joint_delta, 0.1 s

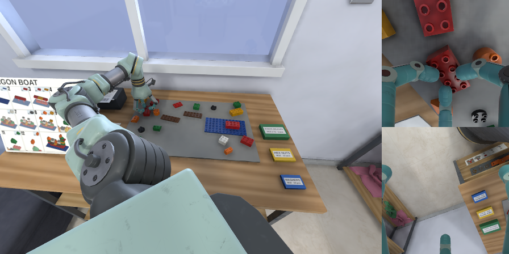R joints 113 35 -80 105 -116 136 114, 425 -153 314, 0 0 -100, 0 100 0, 142, tips 0 -82 147, 71 41 147, -71 41 147. L joints 122 113 -115 81 -140 114 -98, 180 726 29, 0 0 -100, 85 -53 0, 24, tips 0 23 133, 15 -9 133, -16 -9 133. Torso joints 266. Base. Head 59 46. Camera 65 71 542, 35 60 -72, 86 -51 0

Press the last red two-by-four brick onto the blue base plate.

L500500500500500500500496t500500500i500501500m505503500 B500500500
